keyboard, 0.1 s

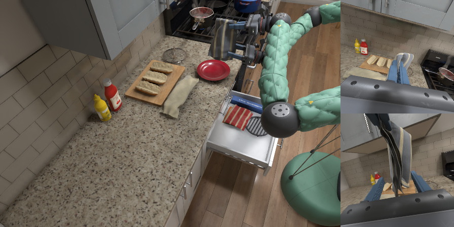R 259 692 996, -94 -21 28, 29 0 96, 72. L 249 562 998, -91 17 38, 38 0 92, 4. Base. Camera 1366, -6 76 64, 100 8 0

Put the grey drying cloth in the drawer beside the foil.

R> a2 L> x4
